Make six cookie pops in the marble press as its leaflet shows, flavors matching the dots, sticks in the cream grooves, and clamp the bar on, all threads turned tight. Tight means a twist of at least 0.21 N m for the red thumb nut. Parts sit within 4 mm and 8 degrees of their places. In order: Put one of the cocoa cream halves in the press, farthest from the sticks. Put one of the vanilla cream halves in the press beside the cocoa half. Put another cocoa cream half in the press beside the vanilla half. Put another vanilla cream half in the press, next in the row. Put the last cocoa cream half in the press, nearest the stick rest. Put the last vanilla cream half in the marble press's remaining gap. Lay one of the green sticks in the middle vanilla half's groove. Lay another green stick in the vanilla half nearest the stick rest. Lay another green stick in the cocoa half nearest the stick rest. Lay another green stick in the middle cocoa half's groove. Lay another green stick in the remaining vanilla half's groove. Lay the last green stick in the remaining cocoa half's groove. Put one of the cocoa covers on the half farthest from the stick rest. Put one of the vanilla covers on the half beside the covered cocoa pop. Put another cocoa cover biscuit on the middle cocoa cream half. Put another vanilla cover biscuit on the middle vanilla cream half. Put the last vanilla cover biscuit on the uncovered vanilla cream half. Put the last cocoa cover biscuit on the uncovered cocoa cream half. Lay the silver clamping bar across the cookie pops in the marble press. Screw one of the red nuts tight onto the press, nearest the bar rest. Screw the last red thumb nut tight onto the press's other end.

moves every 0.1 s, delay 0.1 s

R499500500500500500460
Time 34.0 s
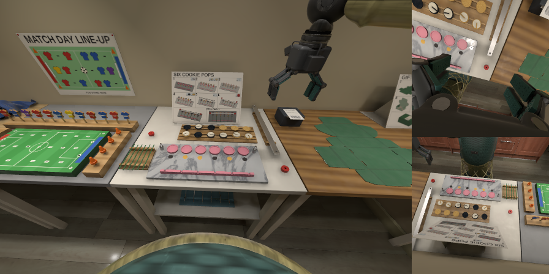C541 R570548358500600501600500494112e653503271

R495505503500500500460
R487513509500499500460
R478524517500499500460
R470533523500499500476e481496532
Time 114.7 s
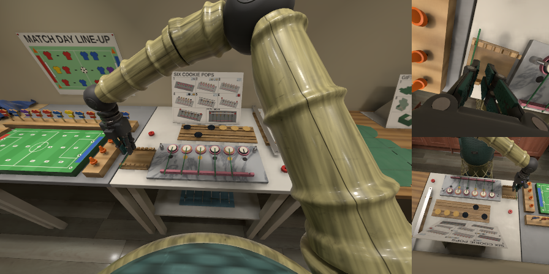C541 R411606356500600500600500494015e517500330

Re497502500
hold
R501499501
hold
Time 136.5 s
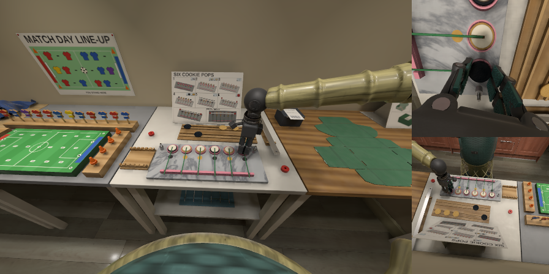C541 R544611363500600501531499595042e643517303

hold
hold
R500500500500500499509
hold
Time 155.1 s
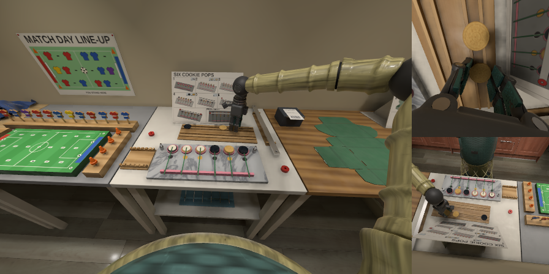C541 R542616409500600501548499588042e623523326

hold
R499500500500500500496
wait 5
R500500499
hold
hold
R500501500
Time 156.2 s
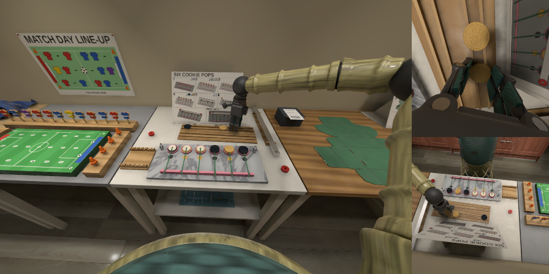C541 R542616409500600501548499588042e623523326

hold
R500500500
R500496500
R499490499
R493481494
R485477486
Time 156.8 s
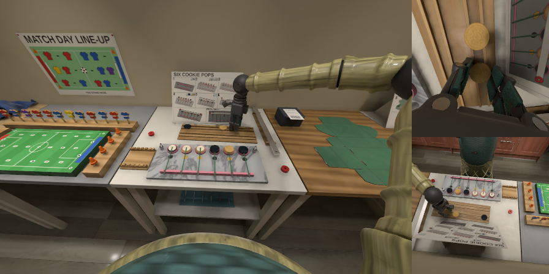C541 R541611408500600501548499588042e623520325

R472482474e492486497
R460491464e488488500
R455497460e483486503
R454499458e480486504
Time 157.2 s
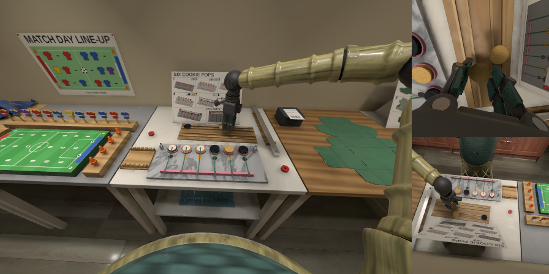C541 R528606396500600502548498588042e620515324

R454500457e478486505
R454501458499499500500e475487506
R455500459e473487506
R457500461e473488506
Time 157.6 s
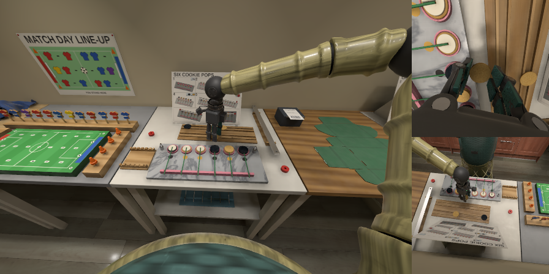C541 R507606378501600502547498588042e610508326

R466500468e477490505
R475500477e483493503
R487500489e491497502
Re498500501
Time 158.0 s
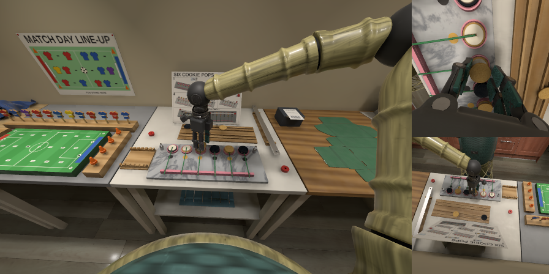C541 R493606366501600501547499588042e599503328

R500500500
hold
hold
R498504500
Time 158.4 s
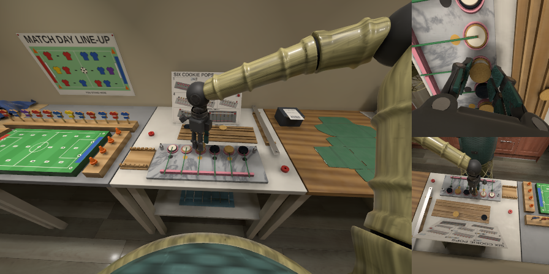C541 R493606365500600501547499588042e599503328

R497508501
R498509501
R499508500
R500506499501500501500
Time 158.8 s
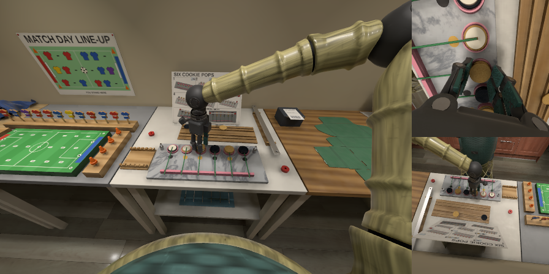C541 R492610366500600501547499588042e597504329

R500504500
R500502500
hold
hold
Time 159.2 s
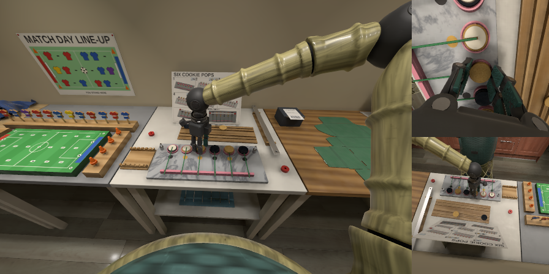C541 R492611366499600502547499588042e597505330

hold
R499500500500500500510
hold
hold
hold
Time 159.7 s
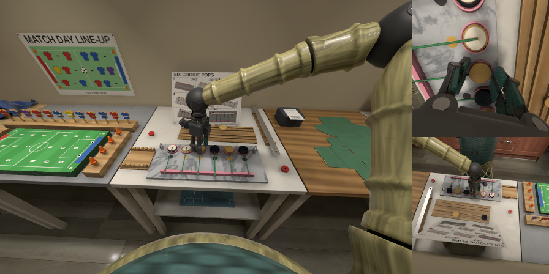C541 R492611366499600502547499588052e597505330

R500497500e502502500
R500493500e503501499
R505490506
R513490517
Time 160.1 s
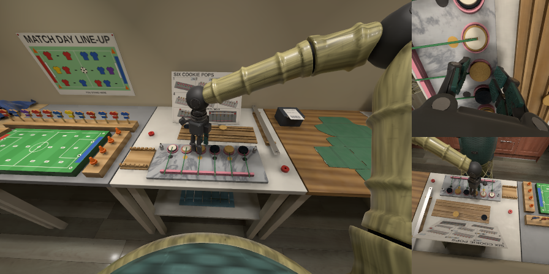C541 R493609367500600502547499588052e599505329

R522494531e515508499
R529497543e518514501
R534499550e518516501
R536500551500501500500e516516502
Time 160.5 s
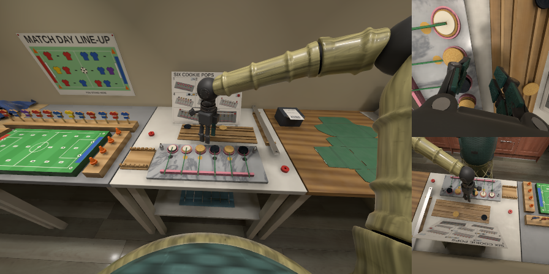C541 R503607381499600501547499588052e604508329

R536500551e513515503
R535500550e510515504
R530500543e507513504
R523500533e503509504
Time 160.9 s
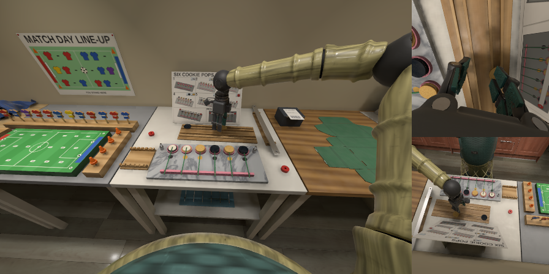C541 R520607403499600500548500588052e610515330

R514500521e501505502
R505499509
hold
hold
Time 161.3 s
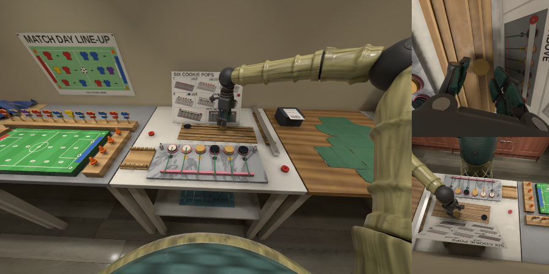C541 R525607410499600501548500588052e612518331

hold
R500507500
R500514500
R500516500
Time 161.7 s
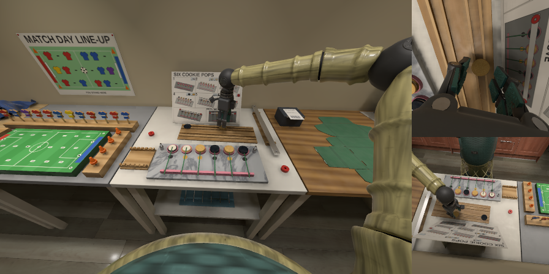C541 R525609410500600501548499588052e611518331

R500514500
R499510500
R499507500e500505503
R500504500e501504502
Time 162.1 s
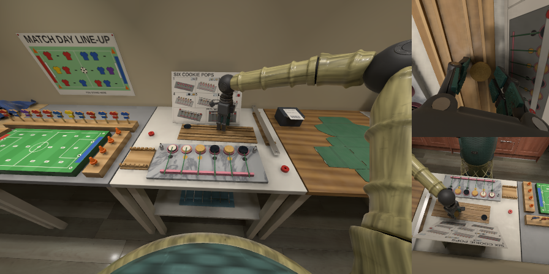C541 R525615411500600501548499588052e611521333

R500502500e500502501
Re499501501
hold
hold
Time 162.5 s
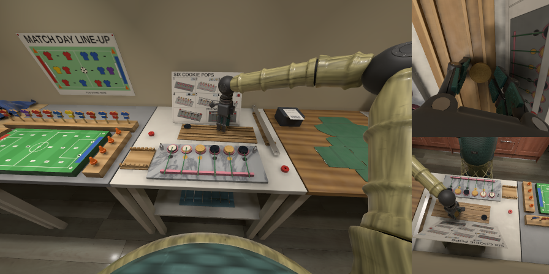C541 R525615411500600501548499588052e611521333

R500500500500500500487
hold
hold
hold
hold
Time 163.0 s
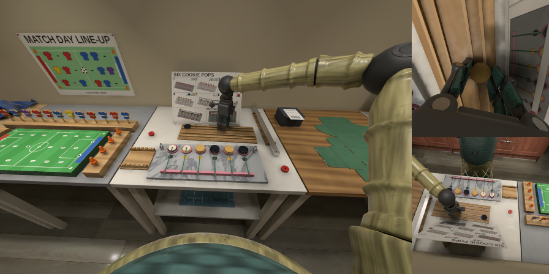C541 R525615411500600501548499588043e611522333

hold
R500495499
R499489498
R493482494
R485478487e495488496
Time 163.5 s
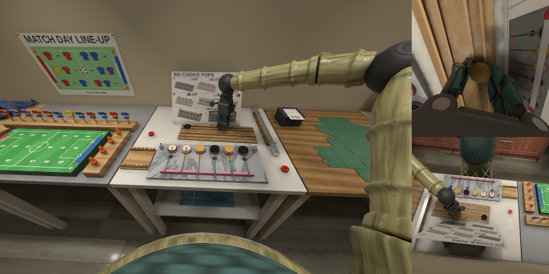C541 R524611409499600501548499588042e611519332

R471483474500500499500e490486497
R460491463e484485500
R455497458e480485501
R454499457e477486502
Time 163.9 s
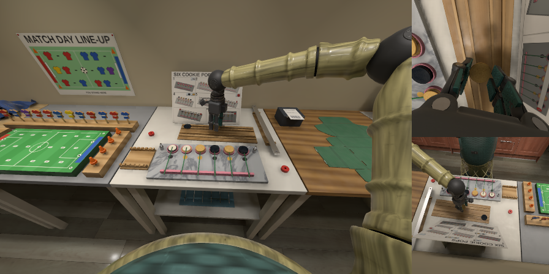C541 R511606398501600502548498588042e607514331

R455500457e475487503
R454500457e472487504
R455500458e470488504
R458500461499499500500e470489503
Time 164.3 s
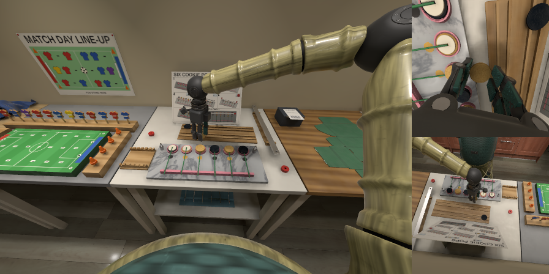C541 R487606377501600502548498588042e592506333

R466500469e474492503
R475500478e481495502
R487501488
hold
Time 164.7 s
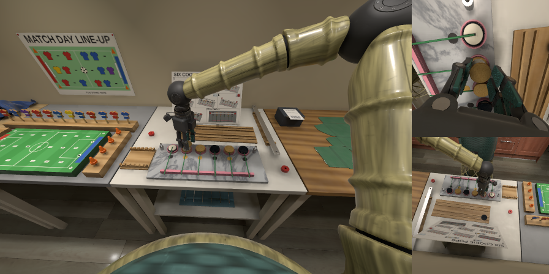C541 R476606367501600501547499588042e583503334

hold
hold
R499505501
R498510501500500501500
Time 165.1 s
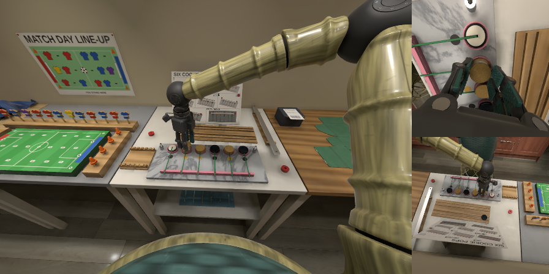C541 R476606367500600501547499588042e583503334

R499511501
R500508500
R500505500
hold
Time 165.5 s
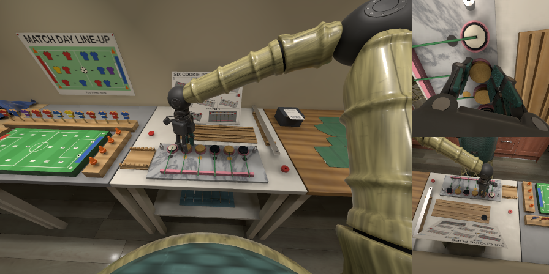C541 R476611367499600501547500588042e582505335

R500501500
hold
hold
R500499500500500500510
R500499500500500500509
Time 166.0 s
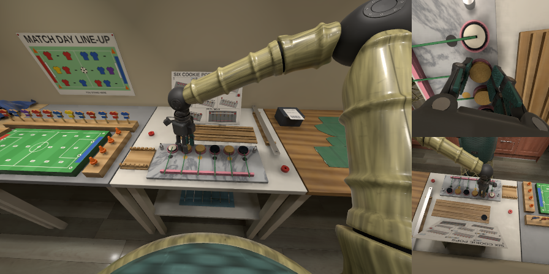C541 R476611367499600501547500588043e582505335

hold
hold
hold
R499495500
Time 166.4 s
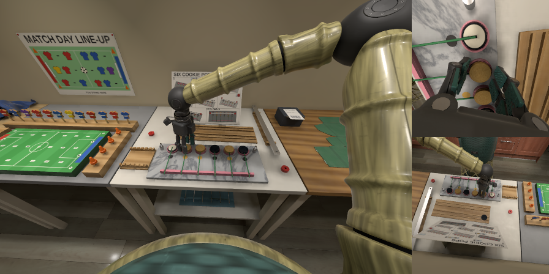C541 R476611367499600501547500588052e582505335

R499491502
R499490511e501502501
R498493523e499507505
R497496538e494511509
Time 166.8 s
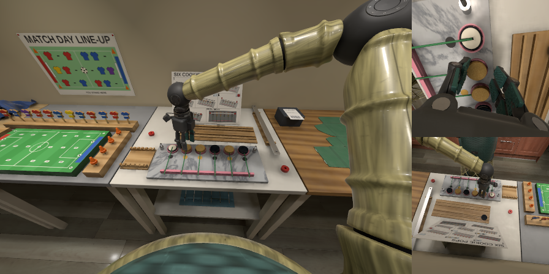C541 R475607370499600501547500588052e582504335

R496498547e490514512
R495499552e487516513
R495500553e484517513
R495501551501501500500e483518513
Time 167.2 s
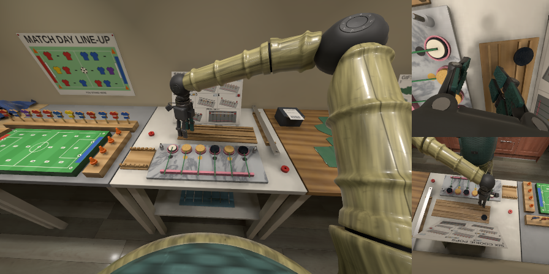C541 R474607391499600500547500588052e578511340

R495500548e483516512
R496500538e485513509
R497500527e489509506
R499500514
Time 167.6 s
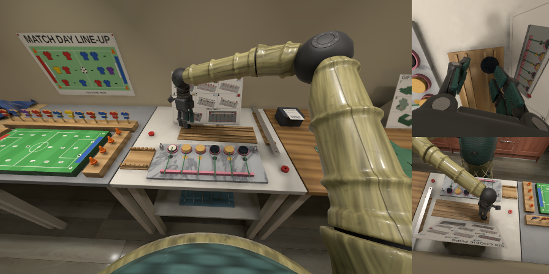C541 R473607411499600500548500588052e570519346

hold
hold
hold
R500507503
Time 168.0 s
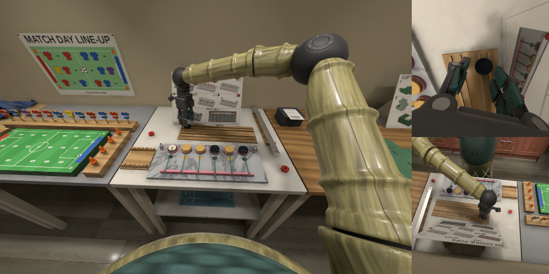C541 R473607412500600501548499588052e570519346

R500514505
R500516505
R500514504
R500510502
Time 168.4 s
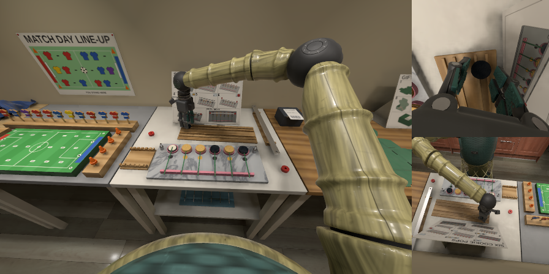C541 R473613414500600501548499588052e568522348

R500507500e501505502
R500504499e501504502
R500502500e500502501
hold
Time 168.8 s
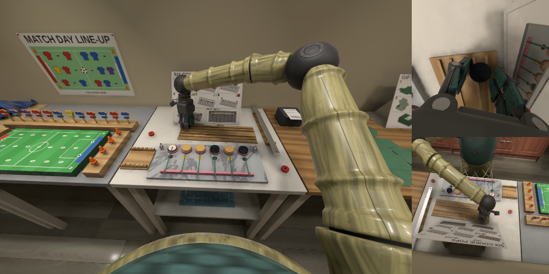C541 R473615414500600501548499588052e569524348

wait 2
R500500499500500500488
hold
R500500500
hold
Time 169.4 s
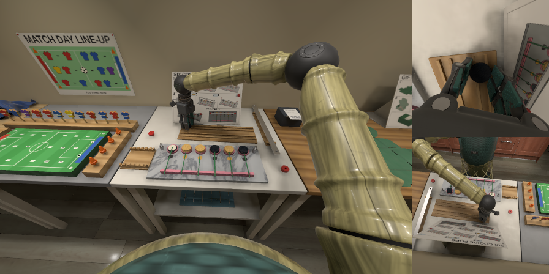C541 R473615415500600501548499588043e569524348

hold
R500500500500500500496
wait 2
R500495500
R499489499
R498478495
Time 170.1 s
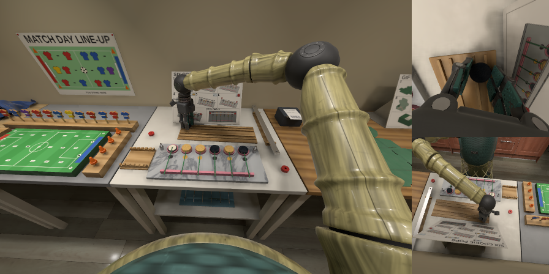C541 R473613414500600501548499588042e569522348

R496471488e503484492
R492474469e505480490
R487484451e505478488
R484492443500499499500e502478487
